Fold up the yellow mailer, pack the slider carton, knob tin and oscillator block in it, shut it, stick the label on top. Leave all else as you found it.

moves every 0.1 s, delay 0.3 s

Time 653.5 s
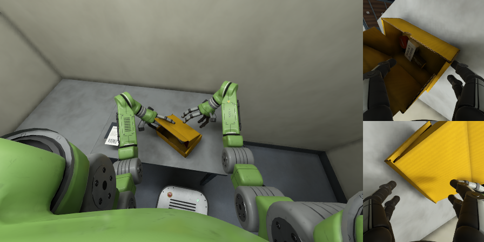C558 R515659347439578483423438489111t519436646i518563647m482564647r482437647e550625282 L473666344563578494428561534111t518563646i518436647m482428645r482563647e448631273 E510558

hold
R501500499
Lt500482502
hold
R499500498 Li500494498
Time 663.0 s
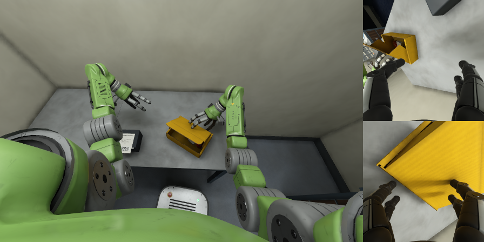C558 R526665343443579478423439479111t519436646i518563646m482564647r482437647e554626281 L443646365561578487438557554111t519580644i518453647m482397628r482578645e433600301 E510558

R510499500500498500500 B498516491
R509499499i500500501 B498515491
R509499499501498499500 L501498498 B498515492
R509499500 B498515492
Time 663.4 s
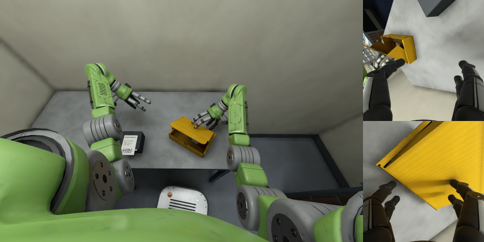C558 R530665344444579476424439478111t519436646i518563646m482564647r482437647e556623282 L443646365561578487438557554111t519580644i518453647m482397628r482578645e433600300 E510558

R509500500500499500500 B499515492
R508500500500498500500 B499514492
R508499500i500499500 B498514493
R508499500 B498513493
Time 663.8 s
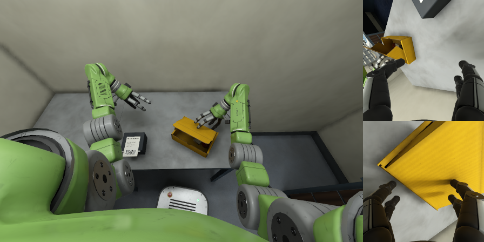C558 R534665344445579475424439475112t519436646i518564647m482564647r482437647e557621283 L443646365561578487438557554111t519580644i518453647m482397628r482578645e433600301 E510558

R507499499500499500500 B499512493
R506499499 B499511494
R506500499501499500500 B499510495
R506500499501498500500i500500499 B499509495
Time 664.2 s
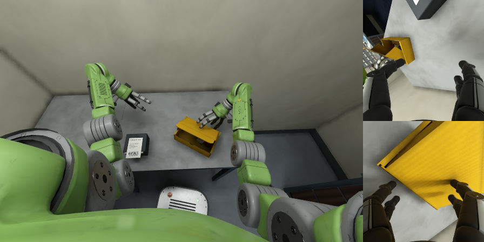C558 R537665345445579474425439474112t519436646i518563647m482564647r482437647e558618285 L443646365561578487438557554111t519580644i518453647m482397628r482578645e433600301 E510558

R505500499 B499508495
R505499499 B499507496
R505499499 B499507497
R504499499500499500500 B500506497
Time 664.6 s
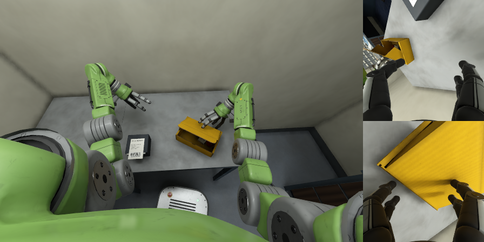C558 R539665345445579473426439472112t519436646i518564647m482564647r482437647e559617286 L443646365561578487438557554111t519580644i518453647m482397628r482578645e433600301 E510558

B500504497
R502499499i500499501 B500503498
R503500499
Ri500499501 B500501500
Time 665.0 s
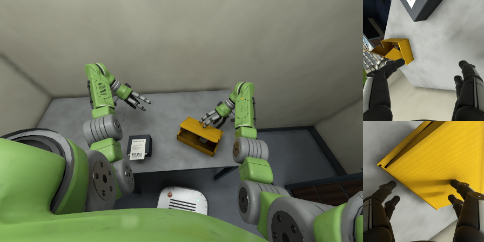C558 R541665345446579472426439472112t519436646i518563646m482564647r482437647e560616287 L443646365561578487438557554111t519580644i518453647m482397628r482578645e433600301 E510558

R501499498
hold
hold
Lt500496502i500502499m500501502r500499501
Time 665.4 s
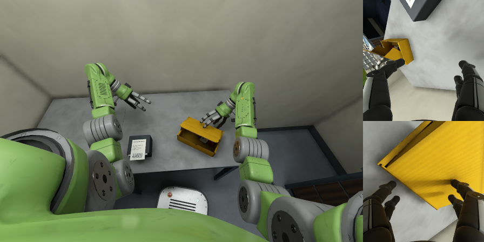C558 R541665345446579472426439471112t519436646i518564646m482564647r482437647e560615287 L443646365561578487438557554111t519580644i518453647m482397628r482578645e432600301 E510558

Lt500496501i500489500m500511509r500498501
Lt500493503i500486499m500515512
Li500483497m500515511
Lt500495502i500483496m500515509
Ri500498500 Li500483495m500511506
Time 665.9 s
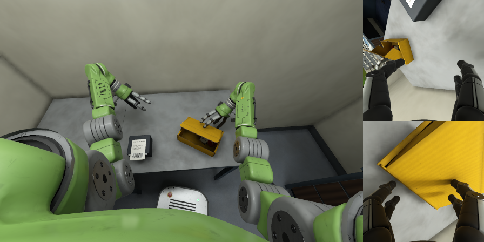C558 R541665345446579472426439472112t519436646i518564647m482564647r482437647e560615287 L443646365561578487438557554111t519576645i518449647m482401632r482577646e432600301 E510558

Lt500498500i500483494m500508504
Lt500497500i500486495
Ri500498501 Lt500496500i500490496
Lt500495501i500493498
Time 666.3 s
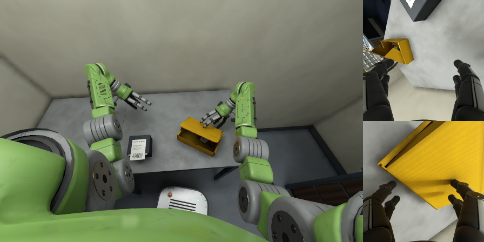C558 R541665345446579472426439472112t519436646i518564647m482564647r482437647e560615287 L443646365561578487438557554126t519571647i518429643m482418643r482576646e432600301 E510558

Lt500495501i500494498
Lt500495500i500495498
Li500495498
L505500496501501501500t500496500i500495498
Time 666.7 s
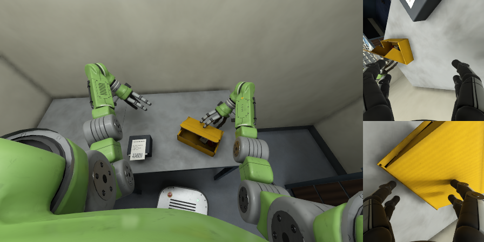C558 R541665345446579472426439472112t519436646i518564647m482564647r482437647e560615287 L443646365561578487438557554126t519566648i518416639m482420644r482576646e432600301 E510558

L525506486507508505500t500495500i500495498
L547512474514516509500t500495500i500495498
Ri500498500 L557514468517519511500t500495500i500496498
L558514466516519511500t500495500i500496498
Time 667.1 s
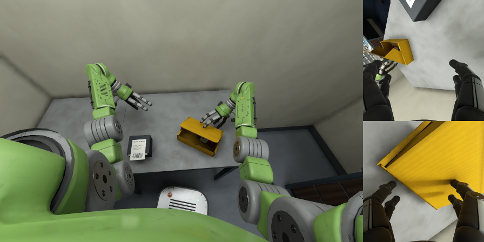C558 R541665345446579472426439472112t519436646i518564647m482564647r482437647e560615287 L445647364560579488438555556126t519561648i518410636m482420644r482576646e433601300 E510558

R501499498 L555513463515515510500t500495499i500495497
L551512459515510508500t500495499
L545510453514503505500t500495499i500496497
L540507448512497502500t500495499i500496497
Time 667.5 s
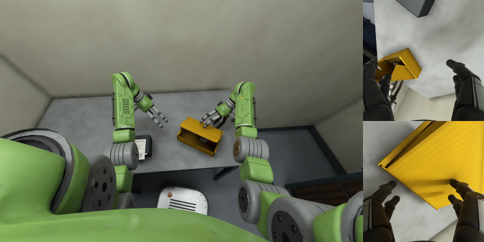C558 R541665345446579472426439472111t519436646i518563647m482564647r482437647e559615287 L468653351543590495450528582126t519554648i518405634m482420644r482576646e447613282 E510558

L535504444511491499500t500494499i500496497
L532502441510488497500t500494499
Ri500500501 L531501442509487496500t500495498i500497498
Ri500501500 L530501446509489496500t500496498
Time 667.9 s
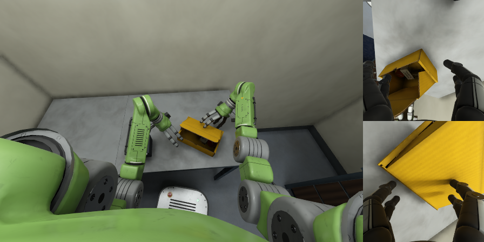C558 R541665345446579472426439472110t519436646i518562647m482564647r482437647e559615287 L487658330535593514450506586126t519548646i518400630m482420644r482576646e451624254 E510558

L532502457510498495500
L536504469511507496500t500497498
L535506482510512498500t500497498
L533506490509515499500
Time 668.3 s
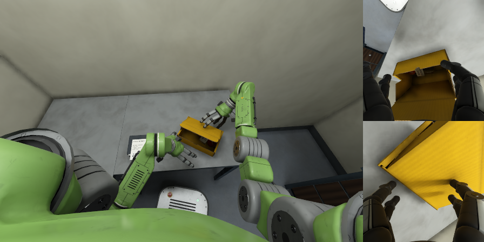C558 R541665346446579472426439472111t519436646i518563647m482564647r482437647e559615288 L500658307535588533436496577126t519541644i518396628m482420644r482576646e435627230 E510558

L531506494509517499500t500499500
L530505494509517499500
L530505494509517499500
L528505495508516500500t500499499
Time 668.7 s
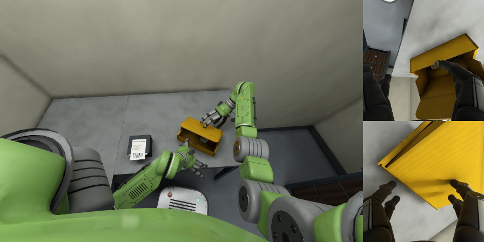C558 R541665346446579472426439472112t519436646i518563647m482564647r482437647e560615288 L514660300543582539449487585126t519538642i518396628m482420644r482576646e424629235 E510558

L518503497505511500500
Le505519502
hold
Lt500501501
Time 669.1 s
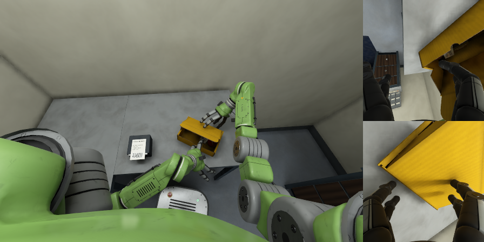C558 R541665346446579472426439471112t519436646i518564647m482564647r482437647e559615288 L527663298553576537471475592126t519538643i518396628m482420644r482576646e427632240 E510558

Lt500502501
Le503518501
Lt500499500e503518501
L499500500t500498499
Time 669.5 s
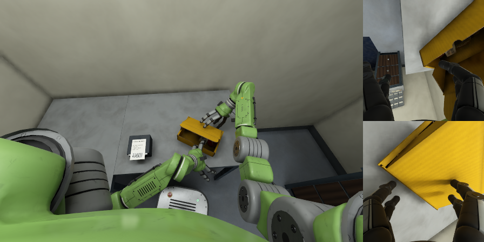C558 R541665346446579472426439471112t519436646i518564647m482564647r482437647e559615287 L529663298554576536475473593125t519537642i518396628m482420644r482576646e428632240 E510558

Lt500499500e503517500
hold
Lt500502501e503518501
Lt500502501e503518501
hold
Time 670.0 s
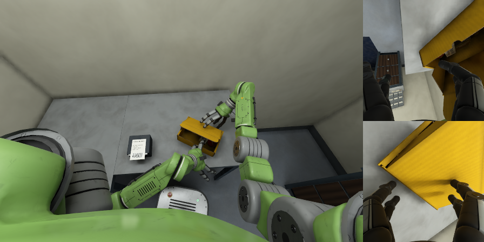C558 R541665346446579472426439472112t519436646i518564647m482564647r482437647e559615287 L528663298554576536475474593125t519537642i518396628m482420644r482576646e428632240 E510558

Lt500499499
L505503505t500498499
L516510517501501500500t500499499
L523515524
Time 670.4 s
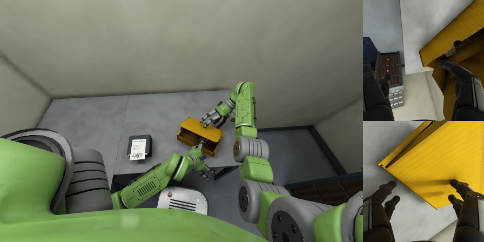C558 R541665346446579472426439472112t519436646i518564647m482564647r482437647e559615287 L528663298554576536475474593126t519539643i518396628m482420644r482576646e428632240 E510558

L521516522500501500500t500501501
L516515514499500499500
L511513504498498499500t500499499
L510512502498497499500
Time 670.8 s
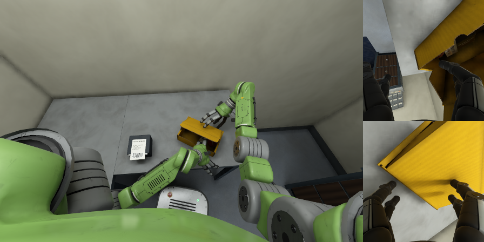C558 R541665346446579472426439472112t519436646i518564647m482564647r482437647e559615288 L536668306555575536476473593126t519538642i518396628m482420644r482576646e435635243 E510558

L513514508499497499500t500499499
L517515513498498500500
L519514516495498500500t500501501
L516512514495498500500t500502501
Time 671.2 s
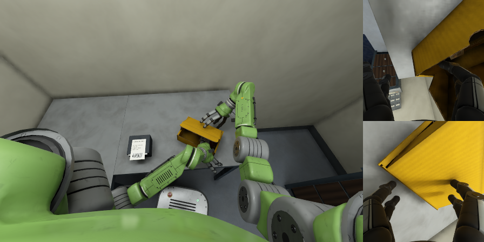C558 R541665346446579472426439471112t519436646i518563647m482564647r482437647e559615287 L540673308555576535474476593125t519537642i518396628m482420644r482576646e441637246 E510558

L508508508497499500500
L502504502t500499500
L500503500t500497498
Lt500498498
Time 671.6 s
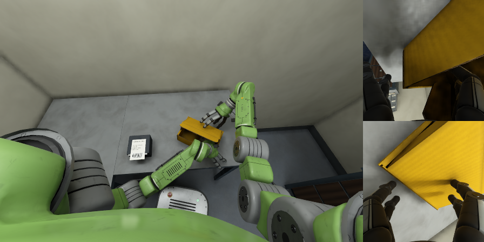C558 R541665345446579472426439472112t519436646i518564647m482564647r482437647e559615287 L548681315553578532470481594126t519539643i518396628m482420644r482576646e450639252 E510558

Lt500499497
Lt500498497
L499502498t500497497
Lt500496498
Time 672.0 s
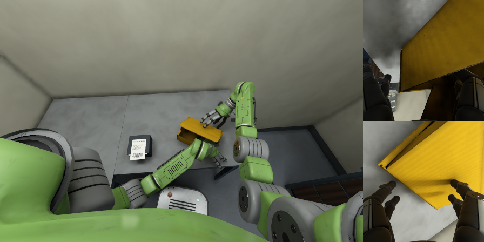C558 R541665346446579472426439471111t519436646i518563647m482564647r482437647e560615288 L549681316554578533470481594126t518538641i518396628m482420644r482576646e452639253 E510558

Lt500494498
L497500497t500493497
L494500496t500492497
Ri500499501 L493500495t500494499
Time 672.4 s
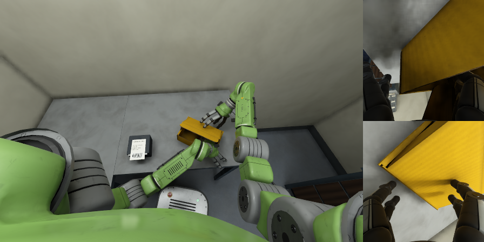C558 R541665346446579472426439471112t519436646i518564646m482564647r482437647e559615287 L549682316554578532470481594123t518535638i518396628m482420644r482576646e452639253 E510558

L493499495t500499503
L493499495t500506506
L493499495t500510507
Ri500499500 L494500496t500510506
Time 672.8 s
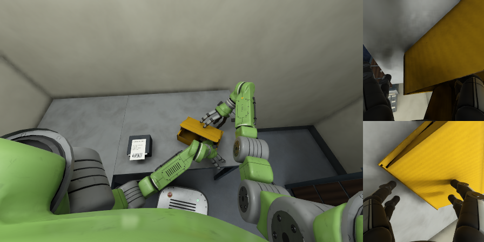C558 R541665346446579472426439471112t519436646i518564647m482564647r482437647e559615287 L547682314554578532470482594115t518527635i518396628m482420644r482576646e450639251 E510558

L496500497t500508504
Lt500505500
Lt500502497
hold
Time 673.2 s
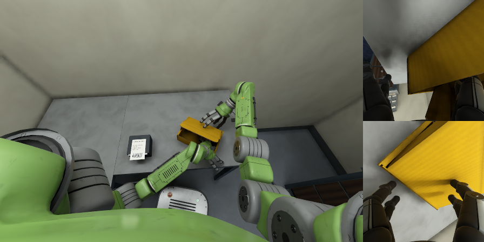C558 R541665346445579472426439472112t519436646i518563647m482564647r482437647e559615287 L544682313554578532470482594125t518537643i518396628m482420644r482576646e447639250 E510558

hold
Ri500499500 L499495499
L499490498
L496485494503501500500
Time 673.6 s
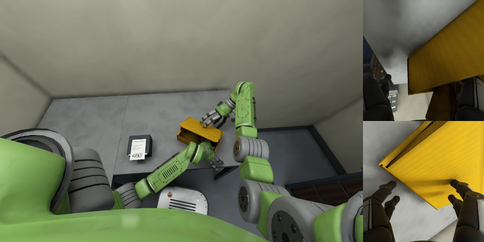C558 R541665346446579472426439472112t519436646i518564647m482564647r482437647e559615287 L544682313554578532470482594126t518540641i518396628m482420644r482576646e447639249 E510558

L492481489506502500500
Ri500499500 L486480488506504500500
L483479489504505500500
L483480487503503501500
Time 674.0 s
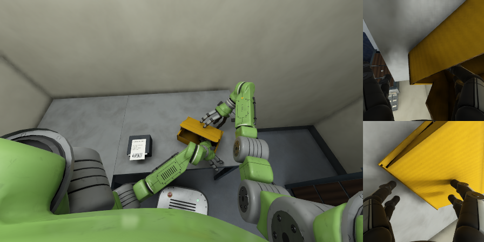C558 R541665346446579472426439471112t519436646i518564647m482564647r482437647e559615287 L543677311554577534471479593126t518540641i518396628m482420644r482576646e445638249 E510558

L483482483
L479482477501499501500
L476484473500498500500
L484490482
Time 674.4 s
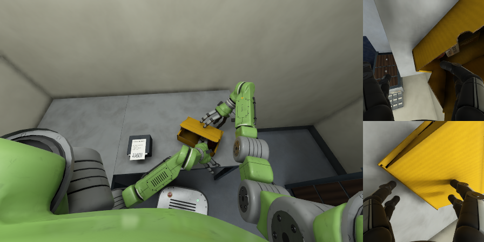C558 R541665346446579472426439472111t519436646i518563647m482564647r482437647e559615287 L536668306555575536476473593126t518540641i518396628m482420644r482576646e438636244 E510558

L494497493
hold
L501500500
Lm500506503
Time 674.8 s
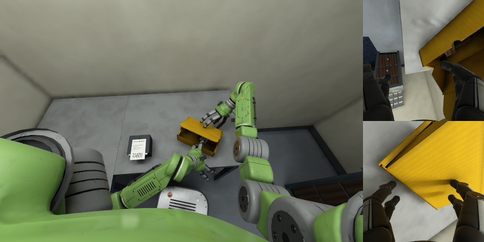C558 R541665346446579472426439471111t519436646i518563647m482564647r482437647e560615288 L528663298555575537474473593126t518540641i518396628m482420644r482576646e428632240 E510558

Lm500506502
Lm500518506
Lm500518506
Ri500501500 Lm500518505
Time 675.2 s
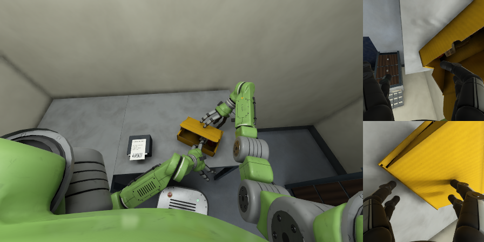C558 R541665346446579472426439472111t519436646i518563646m482564647r482437647e559615287 L528663298554575537475473593126t518540641i518396628m482422645r482576646e427632240 E510558

Lm500518503
Lm500518502
Lm500518501
Lm500518500
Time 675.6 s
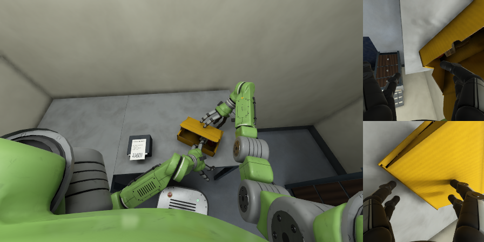C558 R541665346446579472426439472111t519436646i518563647m482564647r482437647e559615287 L528663298554575537475473593126t518540641i518396628m482442651r482576646e427632240 E510558

Lm500518499
Lm500518498
Lm500518497
Lm500515497
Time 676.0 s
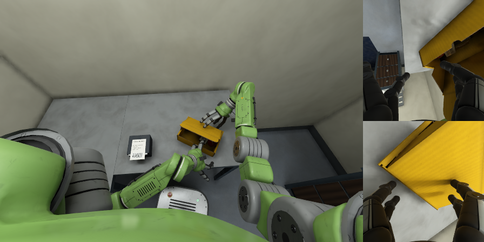C558 R541665346446579472426439471112t519436646i518564647m482564647r482437647e559615287 L528663298554575537475473593126t518540641i518396628m482463653r482576646e427632240 E510558

L499499499500498499500m500511496
R499499499499500500500 L495498501503487493500m500507497
R499499499499500501500i500499500 L491496503506476488500
R499499499499500501500 L489494504508472485500m500502499
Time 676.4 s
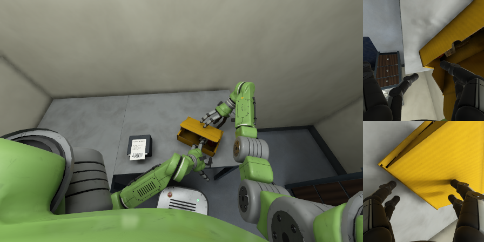C558 R541665346446579472426439471112t519436646i518564647m482564647r482437647e559615287 L528663298554575537475473593126t518540641i518396628m482481650r482576646e427632240 E510558

R499499499498500501500 L490494505509471484500
L492494505508472484500
R500499499499500501500 L492495506507472486500
R500499499498500501500e501492504 L492495507507472488500
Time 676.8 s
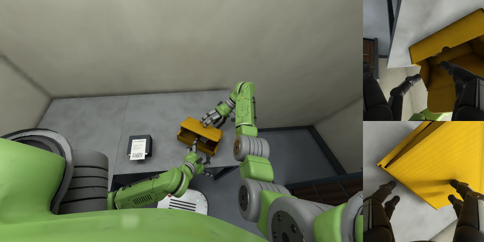C558 R541665346445578470427438473111t519436646i518563647m482564647r482437647e560615288 L524661300550561561440473575126t518540641i518396628m482488647r482576646e419632244 E510558

R500499499498500501500i500501500 L493496509507472490500
L493499514505471495500
R499499498499499501500 L494502518501470501500
R499499498498499501500 L495504523497471508500
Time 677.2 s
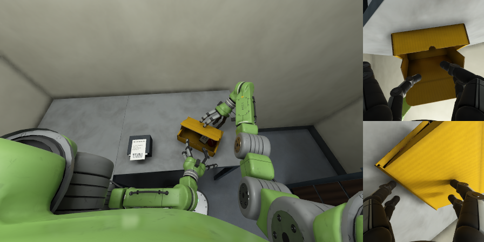C558 R541665346444576468428436474111t519436646i518563646m482564647r482437647e560613290 L521659304533547582413482546126t518540641i518396628m482488647r482576646e423636253 E510558

R499499499 L497506525494475513500
R499499499499500500500 L498504517495485509500
hold
R499499499
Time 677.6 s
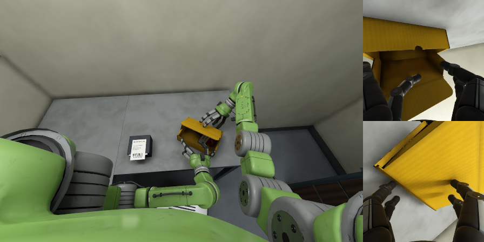C558 R540666346443574466429434476112t519436646i518564646m482564647r482437647e560611292 L517660314491544589403478501126t518540641i518396628m482488647r482576646e443640252 E510558

hold
Ri500499500
hold
L501503506500500501500
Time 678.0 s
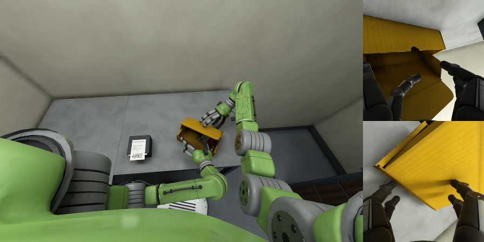C558 R540665345443574465429434476112t519436646i518564646m482564647r482437647e560611292 L516661316480546587404472493126t518540641i518396628m482488647r482576646e452640252 E510558

L504508516500502502500
L506512522500504502500
L508512523501506500500
Ri500499501 L509513523501507498500
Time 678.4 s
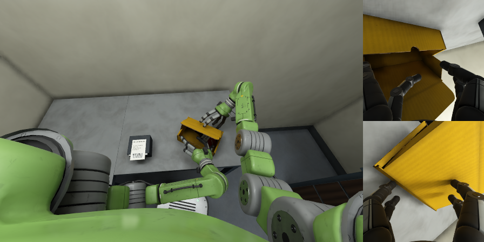C558 R540665346442574465429434476112t519436646i518564646m482564647r482437647e560611292 L516661318480546587404472493126t518540641i518396628m482488647r482576646e453640253 E510558

L510513522501506497500
L510513522500505497500
L511512523498505495500
Ri500498500 L510510519497505495500
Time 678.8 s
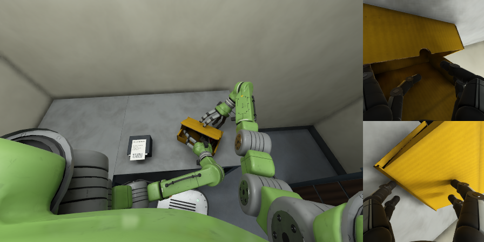C558 R540665345443574465429434476112t519436646i518564646m482564647r482437647e560611292 L521668329487545588404472501126t518540641i518396628m482488647r482576646e454641253 E510558

Re500494501 L509507513497504499500e502502501
L508507508497504502500
L509508505498506504500
L507507502499506504500
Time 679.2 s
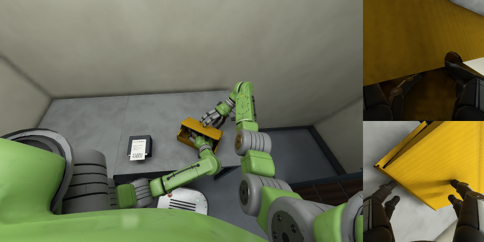C558 R540665345442574465429434476112t519436646i518564647m482564647r482437647e560611292 L525672338495547588403477507126t518540641i518396628m482488647r482576646e457642254 E510558

L502503501499503502500
hold
L499499499i500501500
Li500499499
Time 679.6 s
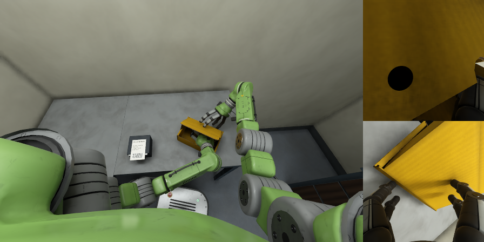C558 R540665345442574465429434476112t519436646i518564647m482564647r482437647e560609292 L529676341499550587405472515126t518540641i518396628m482488647r482576646e459642256 E510558

Li500500499
hold
hold
L498499496498501503500i500499500
L497498493496501505500i500501502
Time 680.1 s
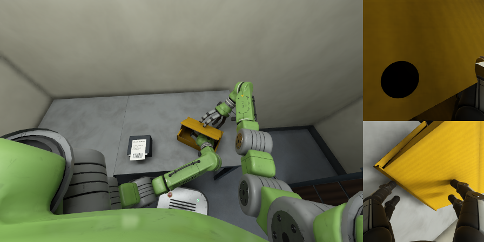C558 R540665345443574465429434476112t519436646i518563647m482564647r482437647e560609292 L529676341499551586405472515126t518540641i518396628m482488647r482576646e459642256 E510558

L496498491495502505500i500504504
L495498491495503504500i500504504
L494499491495503504500
L493498492496502504500i500499499
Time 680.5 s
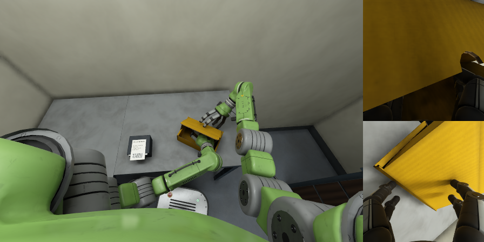C558 R540665345443574465429434476111t519436646i518563647m482564647r482437647e560609292 L528676339498554584407468518126t518540641i518396628m482488647r482576646e459642256 E510558

L493493494499498500500i500495495
Ri500499501 L493489496501495495500
L492488495503496495500
L491489492504497498500
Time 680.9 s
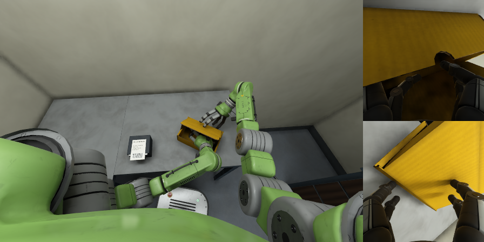C558 R540665345443574465429434476111t519436646i518563647m482564647r482437647e560609292 L526675336498559581409465523125t518540641i518399630m482488647r482576646e457642255 E510558

L491487486503497502500i500498498
Ri500499500 L491483481502496505500
L490483479501496504500
L489482478501497501500
